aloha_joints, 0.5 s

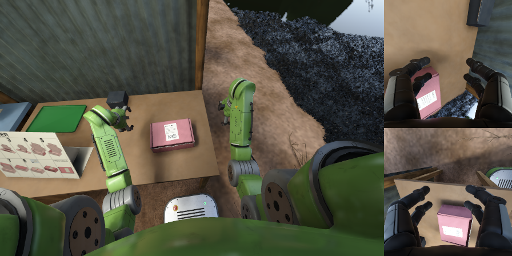R joints 7 -7 47 88 122 148 -67, 523 -246 207, 26 0 -97, -97 -1 -26, 69, tips 19 -43 146, 18 42 147, -18 43 146, -18 -43 147. L joints 14 -18 54 85 155 104 -44, 572 281 205, 57 0 -82, 82 0 57, 70, tips 18 43 147, 18 -43 147, -18 -43 147, -18 43 146. Torso joints 759. Base. Camera 101 -9 810, 52 -7 -85, -14 -99 0
[0.236, -0.319, 0.937, 1.482, 2.709, 1.810, -0.773, 0.55, 0.018, 0.043, 0.147, 0.018, -0.043, 0.147, -0.018, -0.043, 0.147, -0.018, 0.043, 0.146, 0.128, -0.118, 0.812, 1.537, 2.121, 2.590, -1.171, 0.55, 0.019, -0.043, 0.146, 0.018, 0.042, 0.147, -0.018, 0.043, 0.146, -0.018, -0.043, 0.147, 0.759, 0.000, 0.000, 0.000]

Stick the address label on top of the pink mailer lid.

done
